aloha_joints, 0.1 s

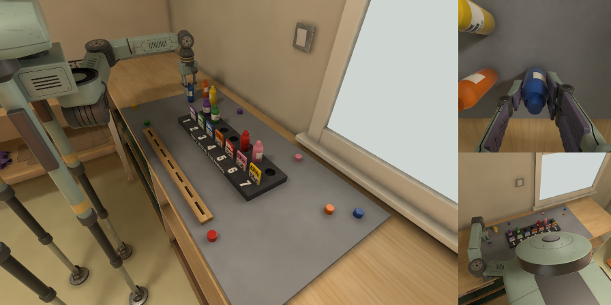R joints -76 99 87 90 81 93 76, 703 283 79, 0 0 -100, -100 0 0, 34. Torso joints 619. Base. Camera 242 -784 606, 43 64 -64, 84 -54 2
[-1.328, 1.731, 1.510, 1.562, 1.411, 1.631, 1.328, 0.28, 0.619, 0.000, 0.000, 0.000]

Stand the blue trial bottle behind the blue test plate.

[-1.327, 1.738, 1.504, 1.559, 1.404, 1.638, 1.329, 0.23, 0.619, 0.000, 0.000, 0.000]
